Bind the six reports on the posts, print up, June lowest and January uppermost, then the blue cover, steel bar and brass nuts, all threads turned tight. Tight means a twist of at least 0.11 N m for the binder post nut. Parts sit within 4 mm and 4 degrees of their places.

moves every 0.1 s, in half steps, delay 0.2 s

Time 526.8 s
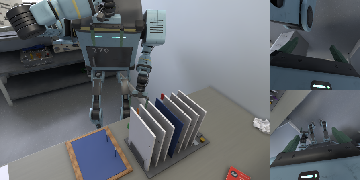C537 R468579435501600500401501489110e402550404 L513718479490583446599508494110e526623568

hold
R500496500 L500496500
R500486500e510502497 L501486497e500490500
R501472502e514498497 L500474496e503478501
R501460502e513484500 L500462496e504468503
R501450502498500501500e511472503 L501452497498500501500e501460506
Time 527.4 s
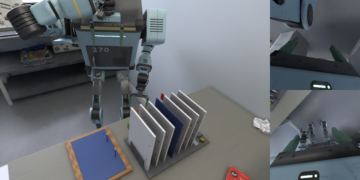C537 R468575435501600500401501489110e404550404 L513714478490583445599508494110e526620568

R500444500e510466506 L501446497497500499500e502456508
R498450501e505466506 L499452498e501460506
R500458500499500498500e501466506 L499458498e502464504
R500456500e500462509 L499456498e500464504
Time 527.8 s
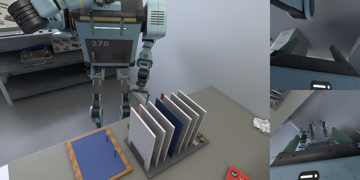C537 R468564435501600499401501489110e406543405 L513703477490582444600508494110e527612569

R499458503e500460509 L501458497e500466504
R499460503e500462509 L501460497e502468504
R500460500498500501500e499462512 L500462500e502468504
R500456500e498460514 L500458500498500501500e501466506
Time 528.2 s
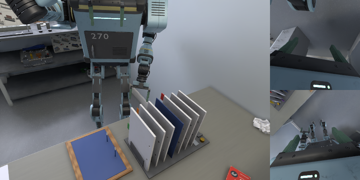C537 R468555436501600499401501489110e405535407 L513694477490582444600508494110e527604570

R501460502e496462513 L500460500e501468506
R500464500e494466514 L500464500e503472505
R500466500e493466517 L501464502e503472505
R499468498e492468520 L500466504502500499500e502472508
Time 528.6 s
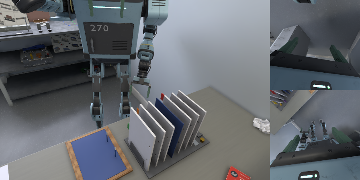C537 R468546436501600498401501489110e405526410 L513685477490582444599508494110e527597571

R501476497503500501500e489474522 L499474507e501478506
R500490496504500500500e492490515 L499488512504500500500
R500502496 L500498509
L499502507
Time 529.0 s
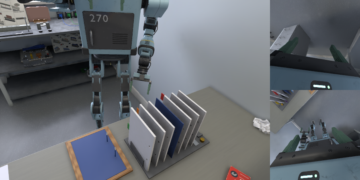C537 R468540435501600500401501489110e403521414 L513679478490583445600508494110e527592573

hold
hold
hold
B501499502
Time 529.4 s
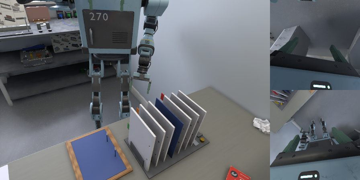C537 R468541435501600500401501489110e403522414 L513680479490583445600508494110e527592573

B505494508
B510487518
B516481529
B522475538
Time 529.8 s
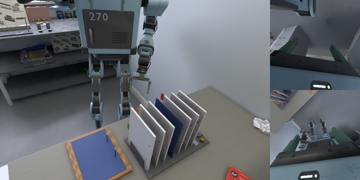C537 R468541433501600500401501486110e403522410 L512680478491583445600508497110e523592573

B526471545
B528469548
B528468548
B526470546
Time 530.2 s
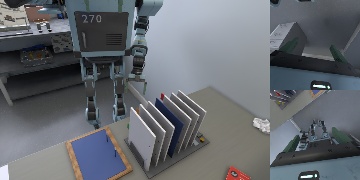C537 R467541422501600500403501474110e406522391 L504680473499583444599508510110e504592568

B523474541
B519478534
B514484525
B508491514
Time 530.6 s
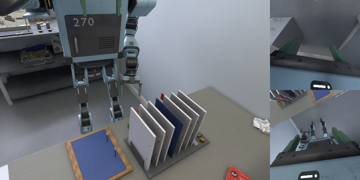C537 R467541411501600501408501462110e411522373 L498680466506583445597508522110e486592561

hold
hold
hold
hold
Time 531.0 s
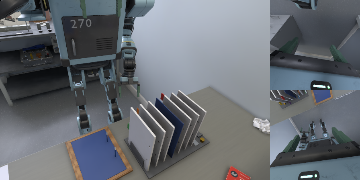C537 R468541409501600501409501460110e412522370 L497680465507583445597508525110e483592559

hold
hold
hold
hold
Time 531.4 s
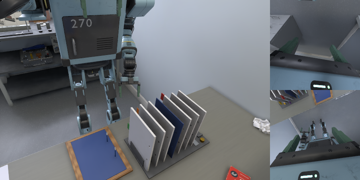C537 R468541409501600501408501460110e412522370 L497680465507583445597508525110e483592560

R500514491507516496500e473494491 L512480480502522490460
R499530480515534494500e442488483 L527460457505548479460
R500542470524550490500e416486481 L538440435508568467460
R501546468531562486500e411508481 L545428425509580457460
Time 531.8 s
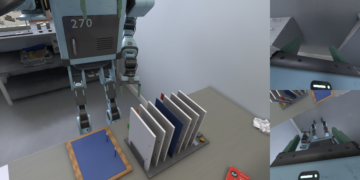C537 R468544408504600506404505471110e406521368 L500676461504584445600500508091e493594559

R501546468536566486500e418542482 L547424421512586453460
R502546470538566487460e426560484 L547424421512586453464
R505542470540564486460e426562489 L547422421511586452500
R505542470541564488460 L545422422512586453500
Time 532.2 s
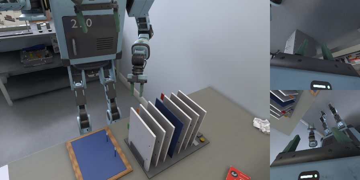C537 R469555400524593527405516528102e388527364 L511657442501588452574467441026e527600546

R503538471542564490460 L544418421512586453500e607494377
R504538473545562490460 L542414420512586453500e587486376
R503540471548560493470 L539410423511586452500e572476379
R502538470551558494500 L538406426510586450500e564466384
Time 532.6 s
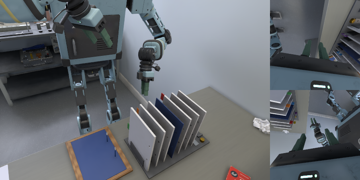C537 R470563394544581539427507568052e373541364 L519642427503591458518458411026e551599520

R501538468553556493500 L538402431507584449500e554458395
R501538468555554494500 L537398433505580448500e546454406
R500536466557552493500 L539398432498570445500
R499538464558550495500 L542404429493560443500
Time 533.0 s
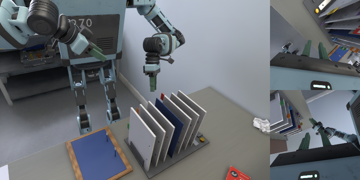C537 R470571387565561544461477589036e359552369 L527621413513590458447471420026e563590497

R497540463560546494500 L541418427488542447500
R496542462562544493500 L538436431485526458500
R494542458564542494500 L532454440485514467500
R495542455566540493500 L523468454489508474500
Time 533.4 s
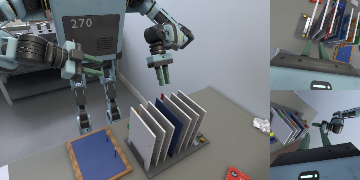C537 R469580379583538541490438578036e350564376 L536603397530578445417493445026e567582484

R494544454567536490500 L514484475493504486500
R491546453569534489500
R489546452570530488500
R487548448571528486500
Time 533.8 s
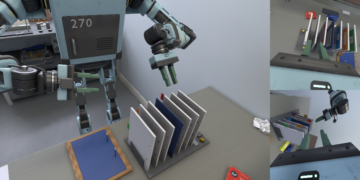C537 R467591367596511527501405532036e346576384 L539598391537571440415500448026e568581481

R486552447570526484500 L500500500
R483554446573524485500
R480554445574520482500
R479554443573518480500
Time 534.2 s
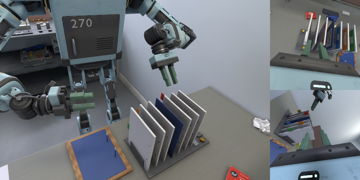C537 R464601356599491511493401485036e348589393 L539598391537571440415500448026e568581481

R481552447567516481500
R482544453557514484500
R486536464545510486500
R489526474532506488500
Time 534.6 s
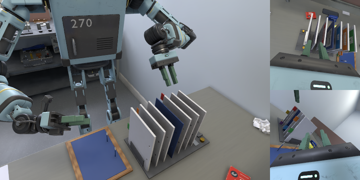C537 R459613344596475489474426438036e354598399 L539598391537571440415500448026e568581481

R494514485519504493500
R497504495506502499500
hold
R501500502
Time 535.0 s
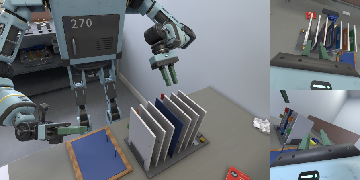C537 R457615341595473484469435431036e356601400 L539598391537571440415500448026e568581481

hold
hold
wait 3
L513532473
R502500499 L525562449
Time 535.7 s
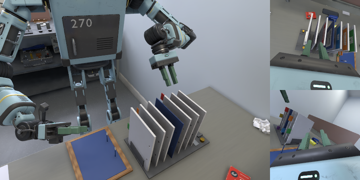C537 R458616341595473484469435431036e356601400 L539598391537571440415500448026e568581481

R502500499 L528570445
L523556452
L516540467500502500500
L510524479500502500474
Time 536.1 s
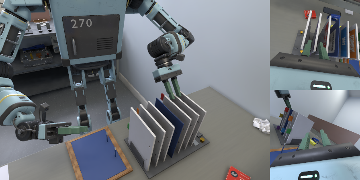C537 R458615341595473484469435431036e356601400 L545613380537571440415500448026e565584478

L506510490
hold
L500500500
hold
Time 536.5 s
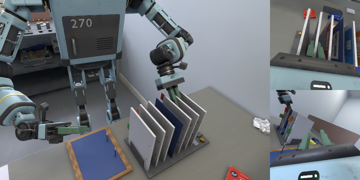C537 R458615341595473484469435431036e356601400 L546615378536571440414500448007e564585478

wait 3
L500498500
L500484500
L500462500
L502428499
L500404500
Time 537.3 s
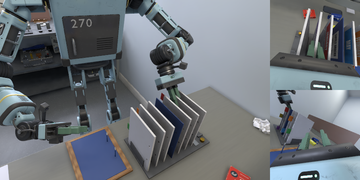C537 R458615341595473484469435431036e356601400 L546613378536571440414500448007e565583477

L503396496500500500500
L504398495503500501500
L506396495506500499500e505460457
L504390495507500496500e501456450
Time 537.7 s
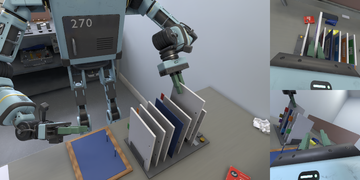C537 R458615341595473484469435431036e356601400 L547593377536572440414500448007e568575471

L497384490504498498500
L485384483496496505500
L459400469485492515500e483454441
L433424454476488528500e475466443
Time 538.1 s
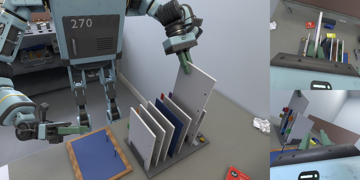C537 R458615341595473484469435431036e356601400 L547568376537574444415503448007e567565459

L411466442470484542500
L400506437469482552500
L397540441476480558500
L399556449483480558500
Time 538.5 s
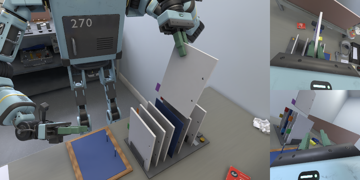C537 R458615341595473484469435431036e356600400 L531556366525571434424472442007e558565447

L405572461493480556500
L413580471501482549500
L425578482504486538500
L436568490507492526500
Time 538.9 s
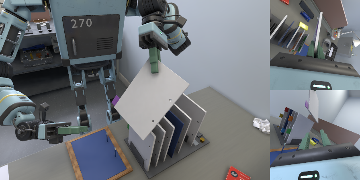C537 R458615341595473484469435431036e356600400 L507572354503571430456438435007e544579442

L451554496506496515500e462536501
L463540499503498510500
L479522499
hold
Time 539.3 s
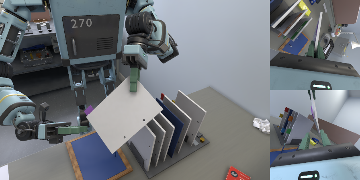C537 R458615341595473484469435431036e356601400 L497583353496574432468435431007e535587442

hold
hold
hold
hold
hold
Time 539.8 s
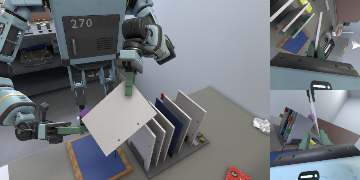C537 R458615341595473484469435431036e356601400 L495585353495574433469435431007e535587442

R500502500
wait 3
R511502483501502497500
R528504467
R550494470502502499500
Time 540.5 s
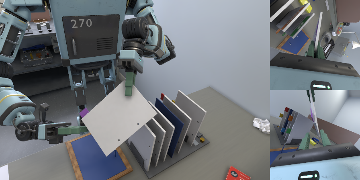C537 R459616340595472483468435431036e358601400 L495585353495574433469435431007e535587442

R562484481
R562482488
R552484491
R537490492
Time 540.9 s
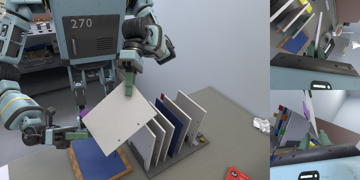C537 R469614335594471482467436431036e369601396 L495585353495574433469435431007e535587442

R522494495500500500464
hold
hold
hold
